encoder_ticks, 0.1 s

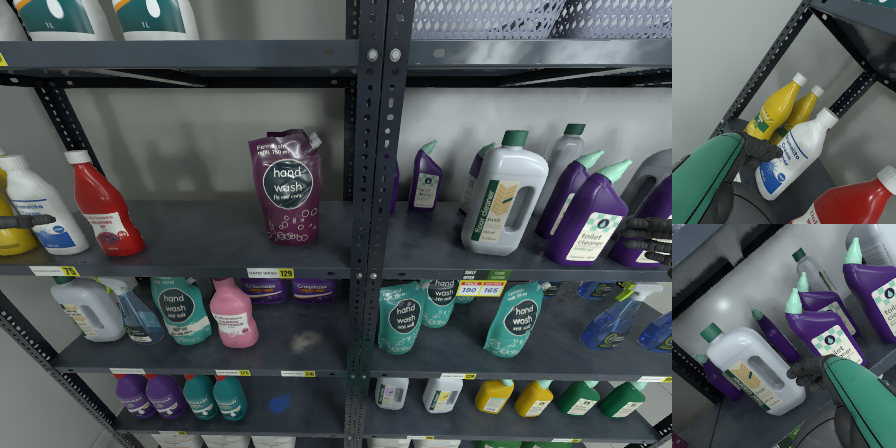R joints -7 31 66 134 88 -82 63, 330 -389 147, 55 80 -25, 82 -57 0, 96, tips 15 -17 120, 21 111 122, 4 112 123, -13 112 119, -28 109 99. L joints -3 36 48 136 24 -75 97, 402 517 147, 96 -10 -26, -10 -99 -1, 96, tips 15 17 120, 21 -107 124, 4 -112 123, -13 -112 119, -28 -109 99. Torso joints 430. Base. Camera 93 1 299, 89 1 -46, 1 -100 0
1968,2400,2795,3576,3052,1120,2761,96,15,-17,120,21,111,122,4,112,123,-13,112,119,-28,109,99,2012,2452,2592,3598,2325,1192,3152,96,15,17,120,21,-107,124,4,-112,123,-13,-112,119,-28,-109,99,430,0,0,2048

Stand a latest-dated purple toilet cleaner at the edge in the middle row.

1968,2401,2796,3572,3053,1120,2758,96,15,-17,120,21,110,122,4,111,123,-13,111,119,-28,109,99,2013,2453,2589,3600,2322,1190,3155,96,15,18,119,21,-111,121,4,-112,122,-13,-111,119,-28,-109,99,430,5,37,2048
